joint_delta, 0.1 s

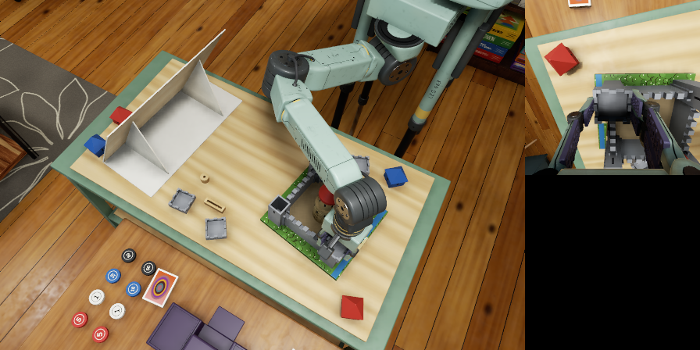R joints 28 108 -83 88 -72 97 66, 738 169 124, 0 0 -100, -6 -100 0, 53. Torso joints 602. Base. Camera 1064 208 985, -38 -29 -88, -61 79 0

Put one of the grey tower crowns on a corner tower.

R501499499502499498501514 B500500500
